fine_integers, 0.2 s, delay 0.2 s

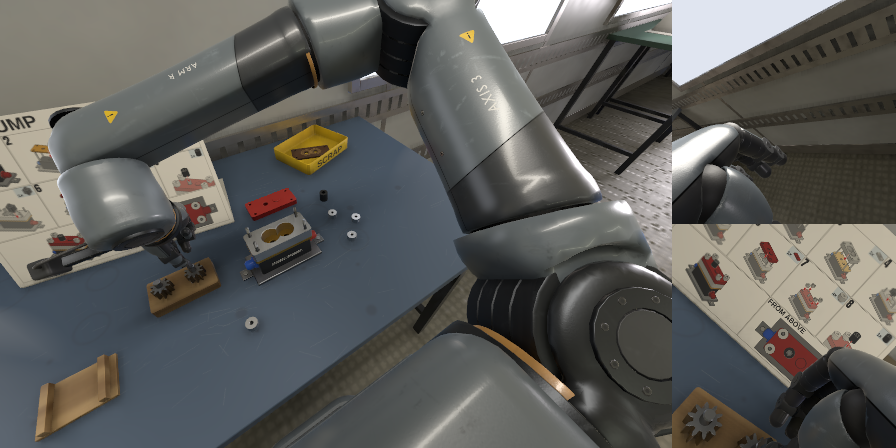R 481 61 916, -1 0 -100, 100 -1 -1, 12, tips 17 33 122, 25 62 124, 6 62 123, -13 40 66. L 313 566 1011, 0 1 -100, -70 -71 -1, 96, tips 17 13 122, 29 -106 123, 6 -107 125, -18 -107 121. Base. Camera 117 -41 1285, 57 -35 -74, -52 -85 0
48126,6117,91591,-22256,-22130,86,1192,1737,3316,12205,2485,6159,12374,560,6157,12325,-1315,4050,6574,31257,56647,101102,-28985,11862,26,9600,1693,1268,12195,2906,-10601,12348,560,-10694,12458,-1799,-10698,12101,0,0,0

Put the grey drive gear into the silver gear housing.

48139,6115,90897,-22251,-22132,61,1751,1729,2928,12401,2484,6349,12489,560,6342,12531,-1305,4066,6660,31257,56640,101109,-28986,11861,25,9600,1692,1268,12195,2906,-10601,12348,560,-10694,12458,-1799,-10698,12101,-3,7,0
